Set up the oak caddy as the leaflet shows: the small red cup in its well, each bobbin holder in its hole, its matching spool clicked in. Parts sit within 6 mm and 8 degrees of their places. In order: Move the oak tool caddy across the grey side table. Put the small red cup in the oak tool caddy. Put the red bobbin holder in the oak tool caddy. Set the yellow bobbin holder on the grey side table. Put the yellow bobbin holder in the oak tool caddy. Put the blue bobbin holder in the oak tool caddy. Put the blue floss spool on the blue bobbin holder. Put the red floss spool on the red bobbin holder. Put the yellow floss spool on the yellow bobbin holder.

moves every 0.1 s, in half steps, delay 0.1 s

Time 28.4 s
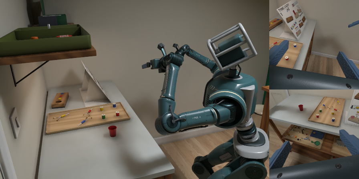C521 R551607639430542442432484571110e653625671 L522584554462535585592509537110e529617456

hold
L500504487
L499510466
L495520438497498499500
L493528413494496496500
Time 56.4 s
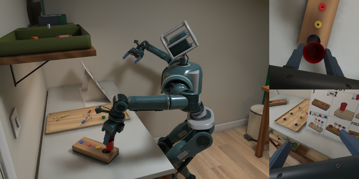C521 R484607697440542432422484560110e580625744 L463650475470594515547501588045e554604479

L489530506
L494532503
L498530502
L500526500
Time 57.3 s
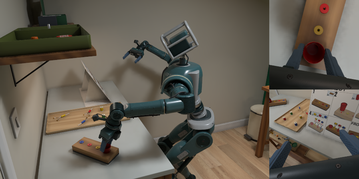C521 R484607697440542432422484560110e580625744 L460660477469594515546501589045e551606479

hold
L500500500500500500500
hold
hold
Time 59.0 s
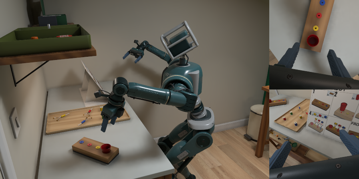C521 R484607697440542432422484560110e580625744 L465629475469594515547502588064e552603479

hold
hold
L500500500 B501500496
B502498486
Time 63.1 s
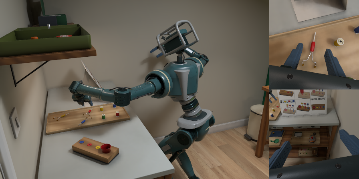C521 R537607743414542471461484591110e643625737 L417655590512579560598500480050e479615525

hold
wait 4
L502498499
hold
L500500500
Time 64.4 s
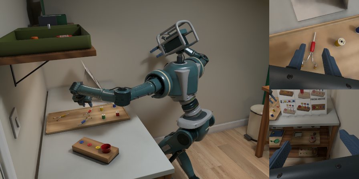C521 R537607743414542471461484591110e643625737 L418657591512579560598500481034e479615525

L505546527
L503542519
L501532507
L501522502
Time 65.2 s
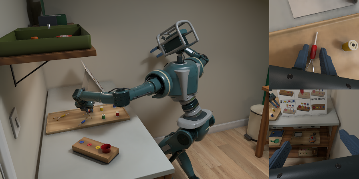C521 R537607743414542471461484591110e643625737 L419669596512579560598500481026e478617526

L500500500500500500474
hold
hold
hold
hold
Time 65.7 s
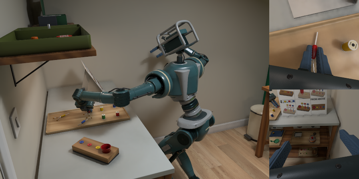C521 R537607743414542471461484591110e643625737 L419669596512579560598500481011e478617526

hold
L500496500
L500484500
L500470500
L500456500
L500454500
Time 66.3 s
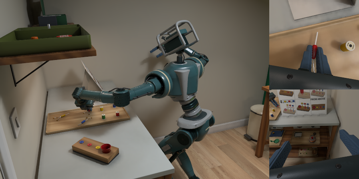C521 R537607743414542471461484591110e643625737 L419666596512579560598500481011e478616526

L500462500
L502476499
hold
L500496500
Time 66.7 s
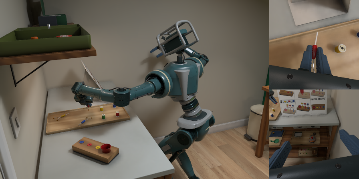C521 R537607743414542471461484591110e643625737 L419658596512579560598500481011e478616526

hold
hold
L504480499
L512460495
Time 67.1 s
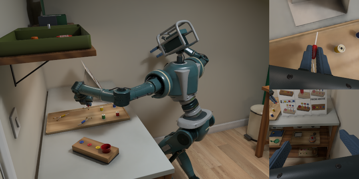C521 R537607743414542471461484591110e643625737 L419657596512579560598500481011e478616526

L531442482496500501500
L552436469488502502500
L569444461478502505500e547464472
L572460455470504507500e551464473
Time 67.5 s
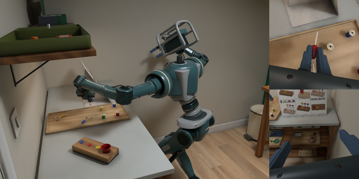C521 R537607743414542471461484591110e643625737 L425647592511581557598500481011e483611522

L571474451464504507500
L569482448463504505500
L563488447464502507500
L560490444464502507500
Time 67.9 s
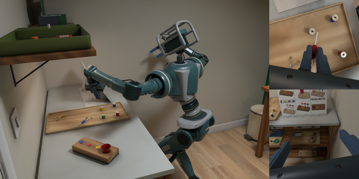C521 R537607743414542471461484591110e643625737 L440640582508593536598500478011e494603517

L555492438464504507500
L550492432462504508500
L542492429462504508500
L532494426464502507500
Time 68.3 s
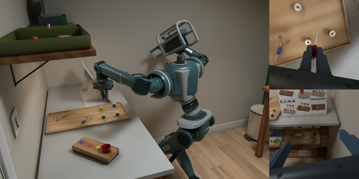C521 R537607743414542471461484591110e643625737 L451638569502599510597500476011e506595515

L523498421465502508500
L514500418464502510500
L506500417464504510500
L499502418464504510500
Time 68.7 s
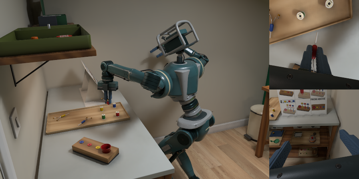C521 R537607743414542471461484591110e643625737 L457638553496599484597500474011e517590514

L489504418464502510500
L485504419462502511500
L479504419462502511500
L477506420465504511500
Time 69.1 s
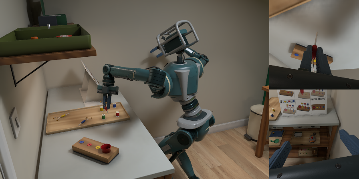C521 R537607743414542471461484591110e643625737 L455638536488591459596500472011e523586515

L474508422465504511500
L471510422463504512500e498492504
L468512418463502512500e491496502
L467516413468502511500e488498502
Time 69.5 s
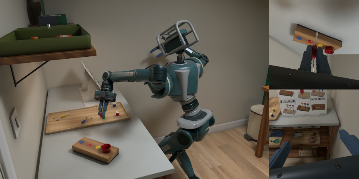C521 R537607743414542471461484591110e643625737 L450640519480576438595499469011e525584516

L465520412475502508500e487502500
L466522416484502506500
L472522432
L482518453
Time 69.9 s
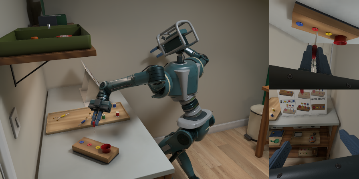C521 R537607743414542471461484591110e643625737 L443644501475562425595499468011e522584516

L491510476
hold
hold
hold
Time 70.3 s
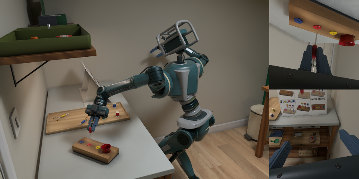C521 R537607743414542471461484591110e643625737 L440646494475561425595500468011e522585516

L498500501498500501500
L499502498
L494510484502500499500
L488516471503500497500
L488522473503500497500
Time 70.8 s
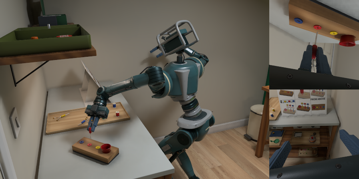C521 R537607743414542471461484591110e643625737 L440647493475561425595500468011e521585516

L493526485
L498524494
L500520497
hold
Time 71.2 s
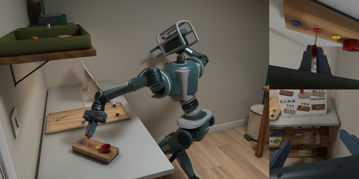C521 R537607743414542471461484591110e643625737 L438652489476562426595499468011e519587515

hold
hold
L500512500e499510496
L500522500
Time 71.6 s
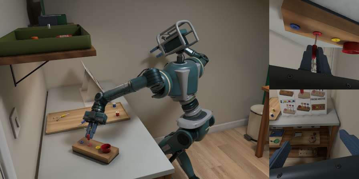C521 R537607743414542471461484591110e643625737 L438653489475562426595499468011e518587515

L498528501
L500524500500500500514
L500516500
hold
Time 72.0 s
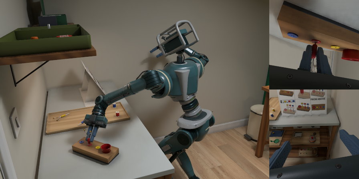C521 R537607743414542471461484591110e643625737 L438659489475563426595499468017e517589515

hold
L501498502
L502492509
L507484518500500500523
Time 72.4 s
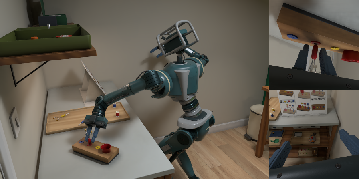C521 R537607743414542471461484591110e643625737 L438659489475563426595499468025e517589515

L510474528
L511470535
L511472532
L508480525
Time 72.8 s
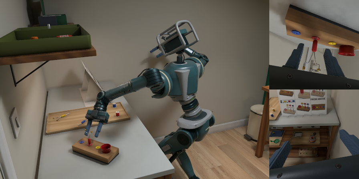C521 R537607743414542471461484591110e643625737 L440653496475563426595499468048e519587515

L504490515
hold
hold
hold
R500496500 L500496500
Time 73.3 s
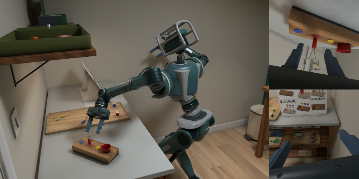C521 R537607743414542471461484591110e643625737 L441651498475563426595499468048e519586516

R500486500e500486500 L500486500e502494496
R500472500e502470499 L500472500e502478496
R500458500e500458500 L500460500e502462499
R500450500e494460502 L500450500e504456502
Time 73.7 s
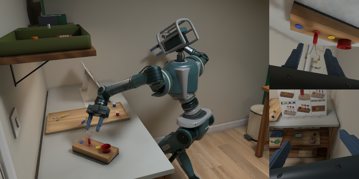C521 R537603743414542471461484591110e643622737 L441647498475563426595499468048e520584515

R500452500e494462502 L500450500e503456500
R500454500e498458501 L500454500e502456499
R500456500e500456500 L500456500e500456500
R500456500e500456500 L500456500e500456500
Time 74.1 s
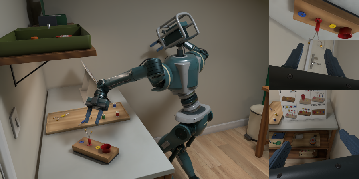C521 R537593743414542471461484591110e642614738 L441637498475563426595499468048e520575515

R500456500e500456500 L500456500e500454500
R500456500e500454500 L500458500e500456500
R500460500e502456499 L500462500e500458500
R500460500e500458500 L500460500e500458500
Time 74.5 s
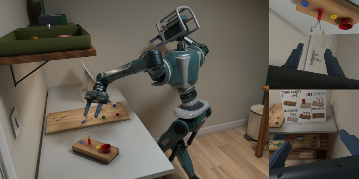C521 R537583743414542471461484591110e642604738 L441628498475563426595499468048e520565516

R500460500e500458500 L500458500e500458500
R500466500e506458498 L500466500e499460498
R500480500e507466496 L500480500e496470498
Re507482496 L500494500
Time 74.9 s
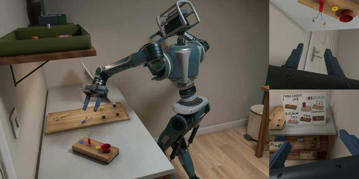C521 R537576743414542471461484591110e642595738 L441620498475563426595499468048e520557515

R500500500
hold
hold
hold
L488504517502500499500
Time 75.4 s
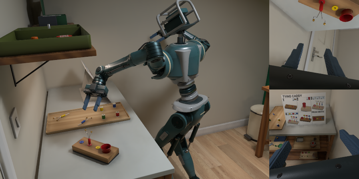C521 R537576743414542471461484591110e643593737 L441620498475563426595499468048e520555515

L472510539504502499503
L456516563509504498500
L445520580513506497500e433534501
L437524589518510493500e427542503
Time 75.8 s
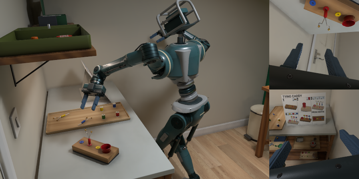C521 R537576743414542471461484591110e643593737 L436622505475565428594499466051e513557516

L434526592522512492500e430544506
L435526594524512491500e425550513
L436524592524512491500
L436524592522514489500
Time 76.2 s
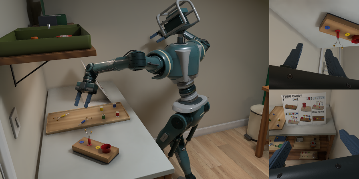C521 R537576743414542471461484591110e643593737 L423627524474576441591499460051e498567517

L435524591522514489500
L436526592522514489500
L436526592522512489500
L435524591521512488500
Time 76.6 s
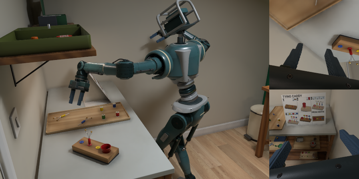C521 R537576743414542471461484591110e643593737 L409632544476587456587499451051e483579523

L435524591521512488500
L438526591521512488500
L438528591521514488500e440556587
L440534587518514487500
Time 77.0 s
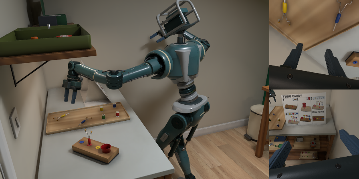C521 R537576743414542471461484591110e643593737 L396637563482594473583500444051e468596537

L441542583517512489500
L450558571512508493500
L460568555507504496500
L476562531
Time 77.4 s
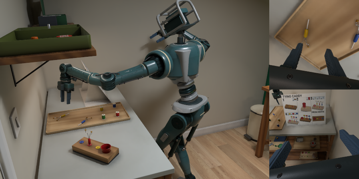C521 R537576743414542471461484591110e643593737 L384646581489598486578500437051e457603557

L487550513
L496528501
hold
hold
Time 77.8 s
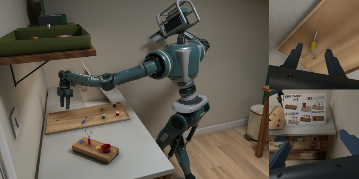C521 R537576743414542471461484591110e643593737 L381657585490599487577500436051e456607564

hold
L492510491500500500475
L486522483
L484536477
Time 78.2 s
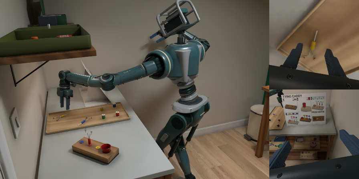C521 R537576743414542471461484591110e643593737 L380657585489599487577500436047e456607564

L485544479
L490540485
L495530494
L499522498
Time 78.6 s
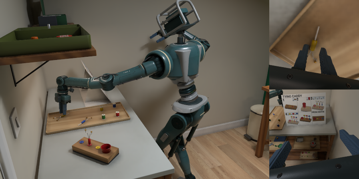C521 R537576743414542471461484591110e643593737 L377665580489599487577500436026e455608568

L500518500
L500512500
hold
hold
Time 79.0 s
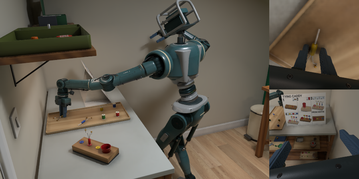C521 R537576743414542471461484591110e643593737 L377669580489599487577500436026e456609569

L498498501500500500474
hold
hold
L501500502
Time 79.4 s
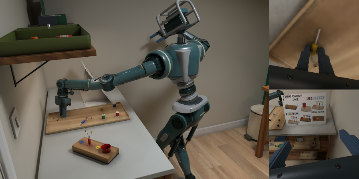C521 R537576743414542471461484591110e643593737 L377669580489599487577500437014e455609569

hold
hold
L499498498
L499484498
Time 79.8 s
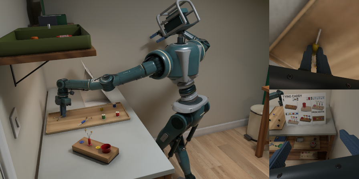C521 R537576743414542471461484591110e643593737 L377669581489599487577500436011e455609569

L500466500
L500440500
L502422499
L502408499
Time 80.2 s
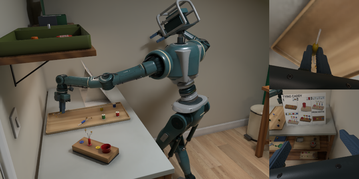C521 R537576743414542471461484591110e643593737 L377660580489599487577500436011e455607567

L500404500
L500404500
L500412500
L502432499
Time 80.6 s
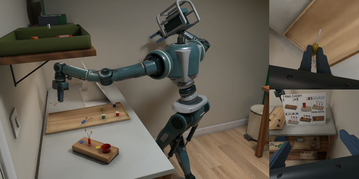C521 R537576743414542471461484591110e643593737 L377640580489599487577500437011e454599566

L501454502
L500476500
hold
hold
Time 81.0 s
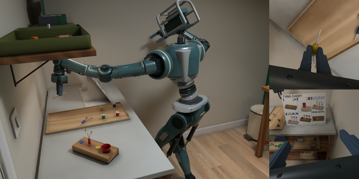C521 R537576743414542471461484591110e643593737 L377631580489599487577500437011e453594567

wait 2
B499500501
B493501511
B481503527
B469505545
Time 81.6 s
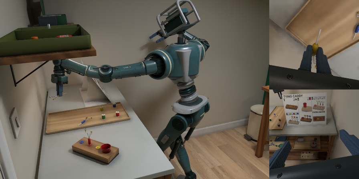C521 R535576742415542469459484590110e643593737 L379632575490598486579500438011e454594566

B460506557
B457507562
B460506558
B468505546
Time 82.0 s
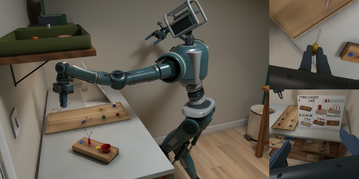C521 R527576720421542455445484582110e634593734 L400632530492599485588500452011e474594536

B481503528
hold
hold
hold
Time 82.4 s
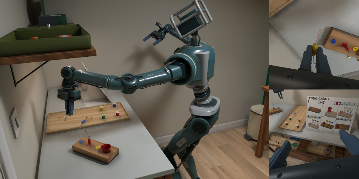C521 R524576711424542450440484578110e629593732 L411632512493599485591500458011e488594519

hold
hold
hold
hold
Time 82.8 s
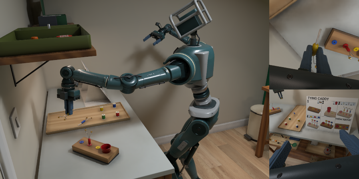C521 R524576711424542450440484578110e629593732 L410632513493599485591500458011e487594520

hold
L519506507
L540512514500498500500
L563520521500494500500
L583526529500492500500
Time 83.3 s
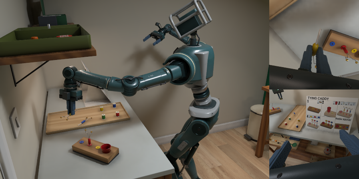C521 R524576711424542450440484578110e629593732 L414633515492598484591500458011e491597515

L596530534500490500500
L601532536502490499500
L599532537504488498500
L599532537501488497500
